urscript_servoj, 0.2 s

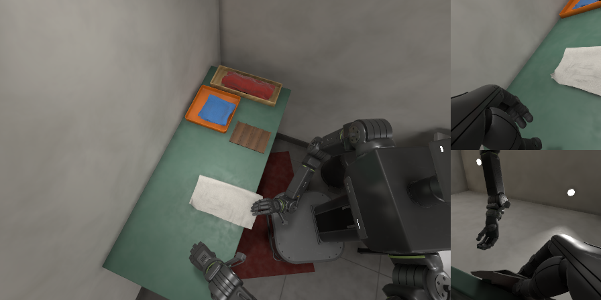R joints 0 19 -58 86 -129 -69 133, 397 -26 812, 98 17 -3, 3 1 100, 0, tips 12 30 106, 16 42 105, 1 42 107, -11 38 102, -23 40 92. L joints 104 33 -117 83 105 -36 1, 592 107 947, 1 0 -100, -72 69 0, 22, tips 13 -22 104, 18 -56 105, 3 -57 105, -10 -57 103, -23 -58 92. Torso joints 676. Base. Camera 521 89 1783, -2 -39 -92, -100 6 -1
servoj([0.0083, 0.3319, -1.0206, 1.5024, -2.2550, -1.2088, 2.3267]) # right
rq_move(255) # right
set_thumb([0.012, 0.030, 0.106]) # right
set_index([0.016, 0.042, 0.105]) # right
set_middle([0.001, 0.042, 0.107]) # right
set_ring([-0.011, 0.038, 0.102]) # right
set_little([-0.023, 0.040, 0.092]) # right
servoj([1.8111, 0.5831, -2.0451, 1.4450, 1.8243, -0.6353, 0.0132]) # left
rq_move(186) # left
set_thumb([0.013, -0.022, 0.104]) # left
set_index([0.018, -0.056, 0.105]) # left
set_middle([0.003, -0.057, 0.105]) # left
set_ring([-0.010, -0.057, 0.103]) # left
set_little([-0.023, -0.058, 0.092]) # left
set_torso([0.676])
set_base([0.000, 0.000, 0.0000])

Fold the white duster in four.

servoj([0.0086, 0.3304, -1.0215, 1.4966, -2.2556, -1.2120, 2.3293]) # right
set_thumb([0.015, 0.058, 0.095]) # right
set_index([0.016, 0.028, 0.100]) # right
set_middle([0.004, 0.032, 0.102]) # right
servoj([1.8108, 0.5833, -2.0446, 1.4454, 1.8252, -0.6356, 0.0129]) # left
set_thumb([0.013, -0.022, 0.105]) # left
set_index([0.017, -0.057, 0.105]) # left
set_middle([0.003, -0.056, 0.105]) # left
set_little([-0.024, -0.058, 0.093]) # left
set_base([0.000, 0.000, 0.0001])
